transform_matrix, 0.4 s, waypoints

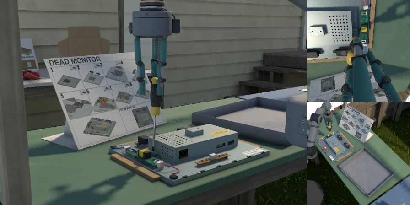R 541 188 201, -1 1 -100, -67 74 1, 37. Base. Camera -252 756 362, 79 -57 -20, -59 -81 0
matrix: -0.744 -0.668 -0.005 0.541 -0.668 0.744 0.006 0.188 0.000 0.008 -1.000 0.201; gripper: 0.037
base: 0.000 0.000 0.000

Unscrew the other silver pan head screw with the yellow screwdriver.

matrix: 0.083 -0.997 0.000 0.538 -0.997 -0.083 0.001 0.190 -0.001 0.000 -1.000 0.199; gripper: 0.028
